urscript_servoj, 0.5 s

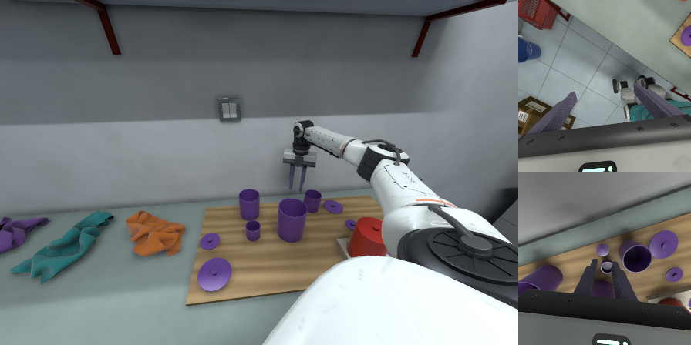R joints 72 72 -68 54 -97 92 -133, 438 -642 130, -1 1 -100, -92 -40 0, 32. L joints 139 62 -98 110 125 -115 54, 330 300 411, 0 0 -100, 0 -100 0, 128. Torso joints 388. Base. Head -47 31. Camera 132 -66 580, 58 -63 -51, -74 -68 0
servoj([1.2652, 1.2490, -1.1829, 0.9358, -1.6937, 1.6049, -2.3145]) # right
rq_move(190) # right
servoj([2.4278, 1.0840, -1.7097, 1.9124, 2.1861, -2.0029, 0.9388]) # left
rq_move(0) # left
set_torso([0.388])
set_base([0.000, 0.000, 0.0000])
set_head([-0.8265, 0.5394])

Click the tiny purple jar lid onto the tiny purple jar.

servoj([1.1568, 1.1705, -1.2019, 0.8170, -1.6734, 1.4545, -2.3717]) # right
set_base([0.000, 0.000, 0.0005])
